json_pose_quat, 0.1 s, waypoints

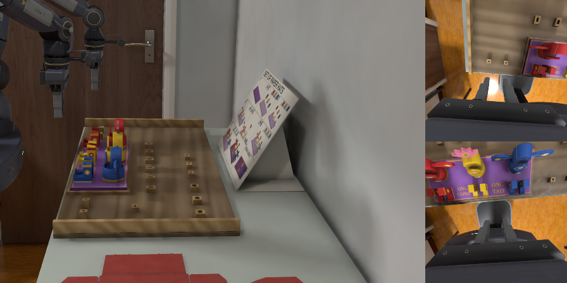R 301 -51 194, 0 0 -100, 0 -100 0, 29. L 372 324 184, 0 0 -100, 0 -100 0, 29. Base. Camera 515 -1694 631, 12 95 -30, 99 -11 4
{"right": {"position": [0.301, -0.051, 0.194], "rotation": [0.001, -1.000, 0.001, -0.002], "gripper": 0.029}, "left": {"position": [0.372, 0.324, 0.184], "rotation": [0.001, 1.000, 0.000, 0.000], "gripper": 0.029}, "base": [0.000, 0.000, 0.000]}

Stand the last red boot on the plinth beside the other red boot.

{"done": true}
